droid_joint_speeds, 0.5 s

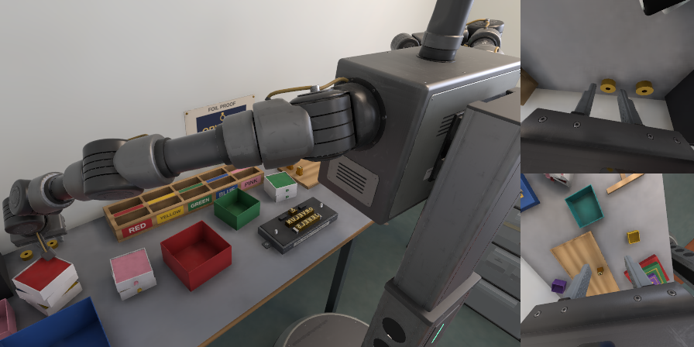R joints 111 69 -119 122 -78 1 -124, 396 -447 192, 0 0 -100, -100 8 0, 60. L joints 66 55 -117 29 -15 36 -89, 577 721 26, 50 -7 -87, 12 99 0, 40. Torso joints 795. Base. Camera -267 629 703, 67 -49 -55, -57 -82 4

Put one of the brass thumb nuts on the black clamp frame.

[0.00, 0.00, 0.00, 0.00, 0.00, 0.00, 0.00, 0.45, -0.04, -0.04, 0.00, -0.07, 0.02, 0.02, 0.01, 0.97, 0.000, 0.000, 0.000, 0.000]
